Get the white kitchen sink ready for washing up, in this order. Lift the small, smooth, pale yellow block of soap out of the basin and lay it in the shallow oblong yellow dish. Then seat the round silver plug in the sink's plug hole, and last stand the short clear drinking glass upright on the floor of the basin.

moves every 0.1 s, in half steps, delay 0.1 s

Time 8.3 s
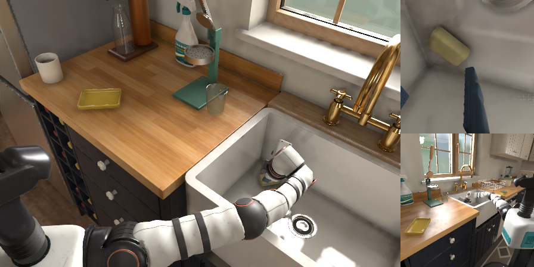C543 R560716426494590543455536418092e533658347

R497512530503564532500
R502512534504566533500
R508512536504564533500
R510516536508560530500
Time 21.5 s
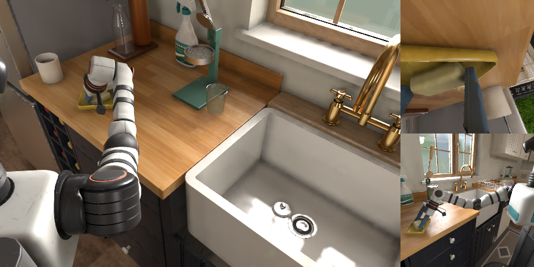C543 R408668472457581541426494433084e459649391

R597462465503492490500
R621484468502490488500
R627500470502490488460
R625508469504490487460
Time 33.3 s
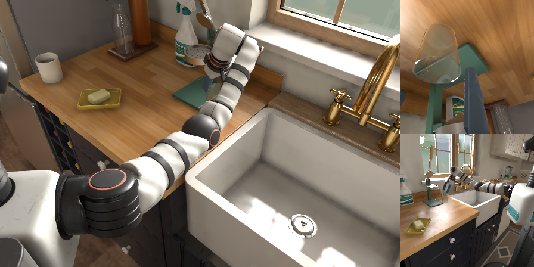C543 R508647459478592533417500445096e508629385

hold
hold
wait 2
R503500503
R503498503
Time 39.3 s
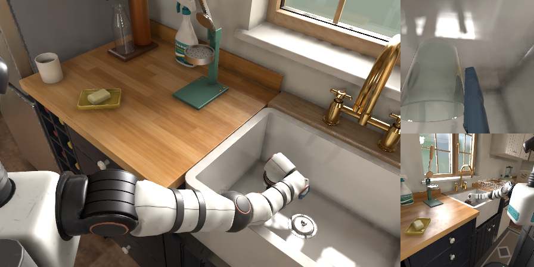C543 R564721418510592537404500528096e524653349

hold
R514480502
R508456500
R500456500
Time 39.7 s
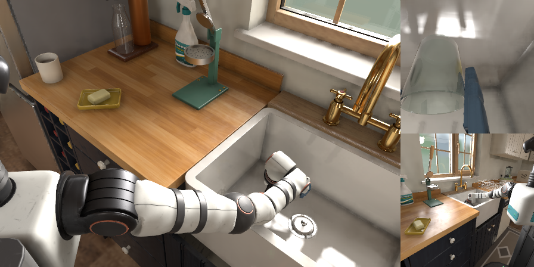C543 R564717417511592537404500528096e526652347

R499464502
R505464506502500501500
R492472506503502509500
R493434548508480494500e525350520
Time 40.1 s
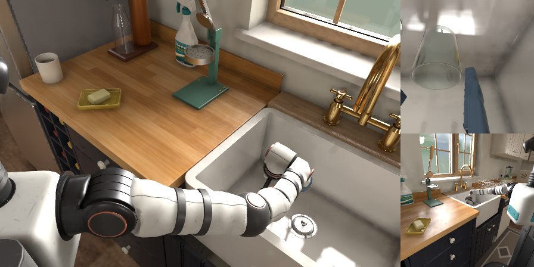C543 R561707416511592538404500529096e531642340

R524396606515474473500
R507458592497494491500
R490510553490514518500
R500478548498510514500
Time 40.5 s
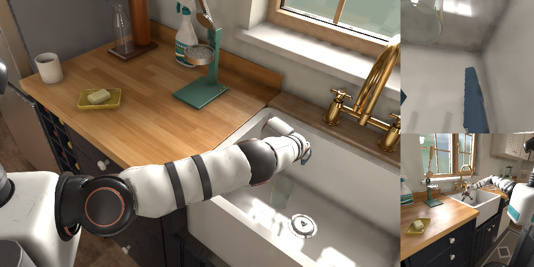C543 R560692428514590540403505522096e532616351

R513432552503500497500
R515416546505496491500
R513418540505496491500
R513430531505496491500
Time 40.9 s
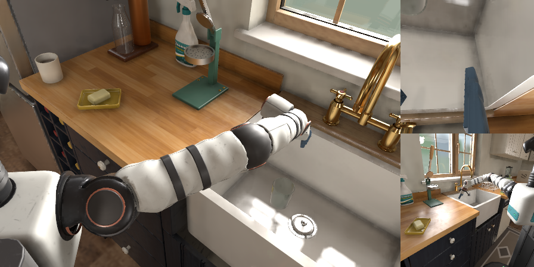C543 R559677436515589543403506523096e530611356

R512448521504496493500
R510476514
hold
R507506513
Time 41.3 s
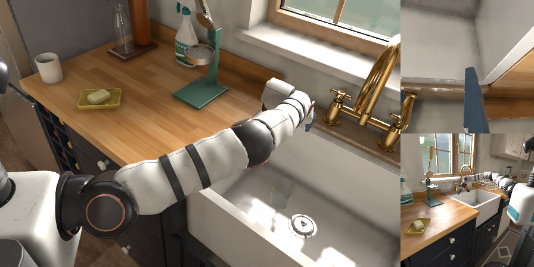C543 R560666438519587545403510522096e530607354

hold
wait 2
R505508510
R505510512
hold
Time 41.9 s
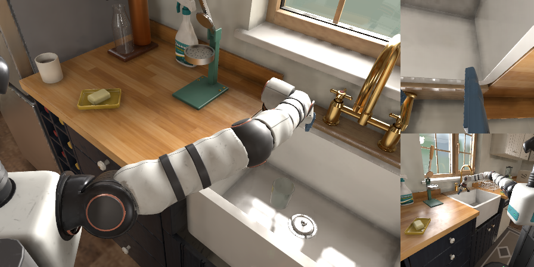C543 R560666438519587545403510522096e530607354

hold
hold
hold
hold
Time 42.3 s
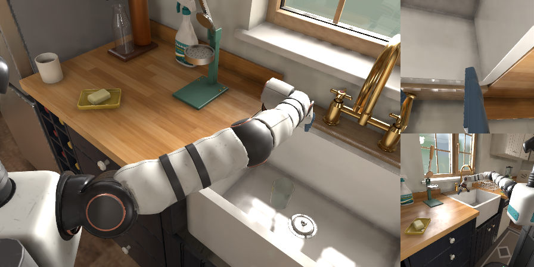C543 R560666438519587545403510522096e530607355

hold
hold
hold
hold
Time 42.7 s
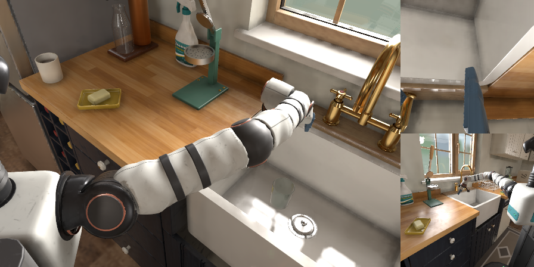C543 R560666438519587545403510522096e530607355

done
